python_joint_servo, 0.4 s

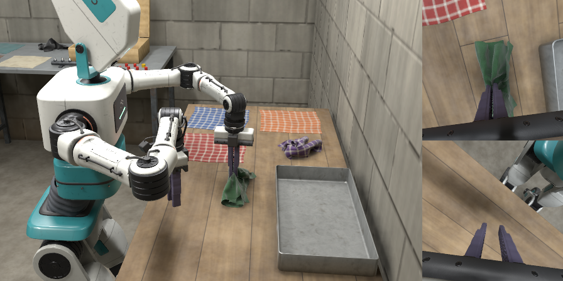R joints 89 44 -84 133 93 -95 64, 311 -144 103, 1 0 -100, -42 91 0, 30. L joints 88 26 -92 88 89 -88 -37, 496 102 59, 0 0 -100, 99 -16 0, 3. Torso joints 334. Base. Camera 432 -1441 876, -1 91 -41, 100 1 0
right.servo_j([1.548, 0.771, -1.458, 2.329, 1.620, -1.652, 1.124])
right.gripper.move(0.030)
left.servo_j([1.545, 0.446, -1.599, 1.528, 1.548, -1.532, -0.650])
left.gripper.move(0.003)
torso.move(0.334)
base.move(0.000, 0.000, 0.000)

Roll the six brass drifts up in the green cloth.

left.servo_j([1.549, 0.446, -1.595, 1.529, 1.551, -1.537, -0.650])
left.gripper.move(0.005)
